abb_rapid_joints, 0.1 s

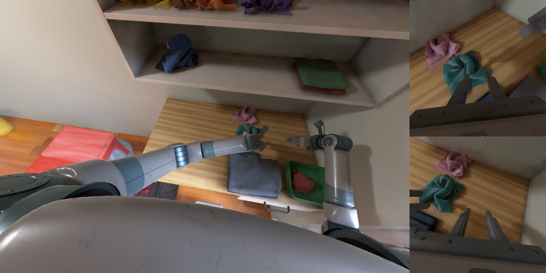R joints 7 28 6 101 38 -75 -15, 619 -426 949, 55 15 -82, 26 -97 0, 45. L joints 36 -5 -72 77 5 -64 47, 603 -229 902, 55 -32 -77, -50 -86 0, 46. Torso joints 932. Base. Head 10 58. Camera 123 9 1642, 52 9 -85, 17 -98 0
T_ROB_R: MoveAbsJ [6.5,28.3,6.4,101.3,37.9,-75.4,-14.9], vmax, fine, tool0;
T_ROB_R: g_MoveTo 44.8;
T_ROB_L: MoveAbsJ [36.4,-5.2,-72.4,76.5,5.0,-63.7,46.6], vmax, fine, tool0;
T_ROB_L: g_MoveTo 45.7;
Set_torso [931.8];
Set_base [0.0,0.0,0.0];
Set_head [10.0,58.0];

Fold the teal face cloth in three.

T_ROB_L: MoveAbsJ [36.4,-10.7,-73.1,66.7,3.1,-59.0,47.6], vmax, fine, tool0;
Set_base [0.1,0.0,0.0];
